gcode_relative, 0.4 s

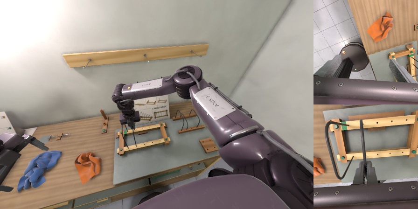R 539 -37 245, 0 0 -100, -17 -99 0, 5. L 398 328 429, 0 0 -100, 84 -54 0, 110. Base. Camera 132 -29 823, 65 -28 -70, -39 -92 0

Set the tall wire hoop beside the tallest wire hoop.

T1 G91 G1 X0.2 Y-1.5 Z-0.2 A0.0 B0.0 C0.0 S0.0
T2 G91 G1 X0.0 Y-0.3 Z0.1
